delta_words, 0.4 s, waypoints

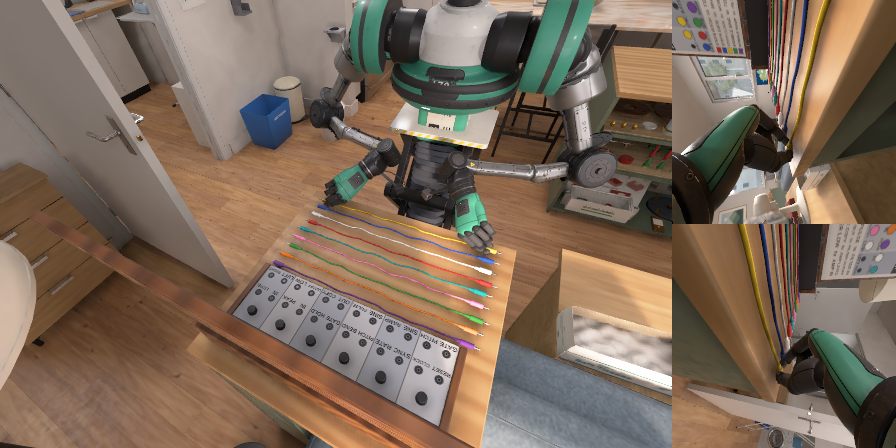R -71 624 672, -70 64 30, -46 -9 -88, 0, tips 13 39 124, 16 59 126, 6 44 68, -10 40 60, -21 40 55. L 323 623 465, 64 65 -41, 48 8 87, 0, tips 13 -36 124, 16 -56 126, 6 -44 67, -10 -40 59, -21 -40 53. Base. Camera 635, -6 73 68, 100 8 0

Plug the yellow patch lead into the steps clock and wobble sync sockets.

R left 1 up 6 away 2 tipaway 0t503511496i503485495m500500496r500500497l500500498 L left 1 up 9 near 1 tipaway 0 open 1t503489497i501510496m500499496r500499498l500499499 B500500500
